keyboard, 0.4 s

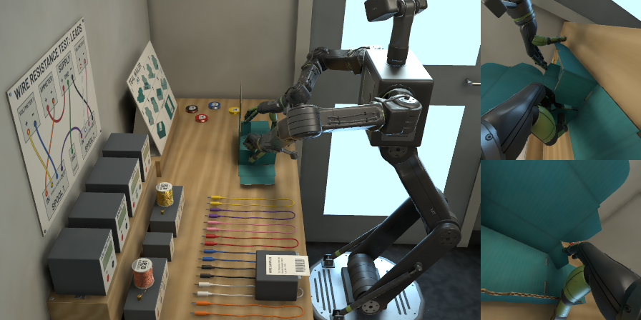R 84 996 1871, -23 96 15, -92 -26 29, 96, tips 0 -27 113, 21 112 122, 3 115 123, -13 113 120, -29 108 100. L 33 1018 1666, -52 83 20, -6 19 -98, 0, tips 17 -36 107, 20 -50 106, 6 -46 61, -10 -43 56, -22 -42 51. Base. Camera 1051, 0 53 85, 100 0 0

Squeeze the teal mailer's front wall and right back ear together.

R> d1 f3 s1 thumb 2 -3 -1 index 0 3 -1 middle -1 5 -1 L> d1 f1
